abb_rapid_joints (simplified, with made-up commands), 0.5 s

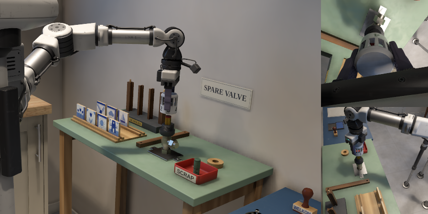R joints -21 114 93 78 -114 -92 -164, 784 -196 181, 0 -1 -100, -95 -30 1, 56. Torso joints 607. Camera -400 -751 521, 87 43 -26, 46 -89 6
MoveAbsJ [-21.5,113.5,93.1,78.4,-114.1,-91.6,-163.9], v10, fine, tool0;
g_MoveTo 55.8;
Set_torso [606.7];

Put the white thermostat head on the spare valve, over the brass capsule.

MoveAbsJ [-21.7,111.4,95.6,80.7,-112.5,-88.0,-164.9], v80, fine, tool0;
g_MoveTo 45.8;
